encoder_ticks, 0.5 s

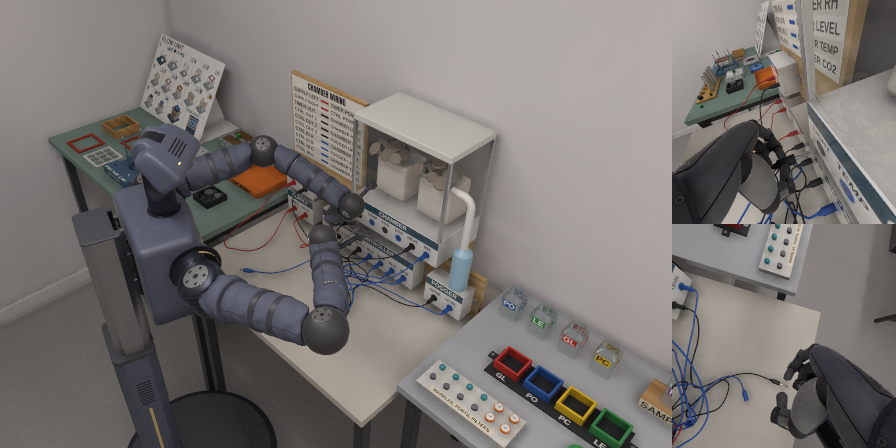R joints 112 63 -106 132 -88 83 -16, 414 -201 1030, 18 60 -78, 0 -79 -61, 9, tips 18 30 106, 18 64 108, 7 43 74, -10 40 66, -22 39 60. L joints 100 -1 -118 65 -95 102 -5, 618 85 979, 37 10 -92, 28 -96 0, 2, tips 18 -35 106, 18 -57 108, 7 -46 62, -10 -44 55, -22 -43 50. Torso joints 703. Base. Camera -143 -1208 2133, 39 69 -61, 88 -48 1
3325,2767,837,3549,1051,2989,1865,9,18,30,106,18,64,108,7,43,74,-10,40,66,-22,39,60,3190,2041,705,2790,968,3213,1993,2,18,-35,106,18,-57,108,7,-46,62,-10,-44,55,-22,-43,50,703,0,0,2048

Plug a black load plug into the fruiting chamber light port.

3325,2767,837,3549,1051,2989,1865,9,17,30,106,17,64,108,7,43,74,-10,40,66,-21,39,59,3181,2033,707,2745,977,3217,1958,0,20,-49,99,21,-43,100,7,-45,62,-10,-43,55,-21,-42,51,703,0,0,2048
